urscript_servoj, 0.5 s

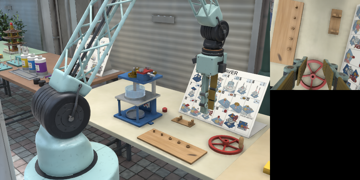R joints 102 31 115 2 35 76, -99 -659 166, 2 1 -100, 1 -100 -1, 48. Torso joints 31. Base. Camera -679 415 686, 65 -68 -35, -73 -68 -3
servoj([1.7732, 0.5477, 2.0037, 0.0325, 0.6021, 1.3322])
rq_move(185)
set_torso([0.031])
set_base([0.000, 0.000, 0.0000])

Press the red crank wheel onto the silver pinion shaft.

servoj([1.8894, 0.6417, 1.9705, -0.0030, 0.5307, 1.2866])
